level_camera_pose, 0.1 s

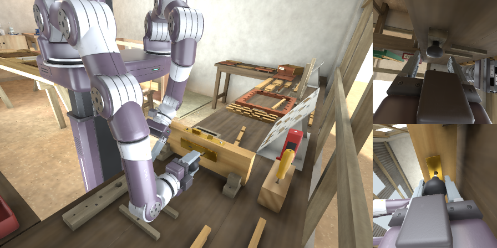R 56 403 520, 57 0 82, 1 100 0, 49. L -123 417 567, -40 70 -59, 82 -1 -57, 72. Base. Camera 504, 3 45 89, 100 -7 0
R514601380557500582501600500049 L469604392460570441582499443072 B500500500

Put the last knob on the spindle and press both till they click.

R514601380557500582501600500039 L468607390
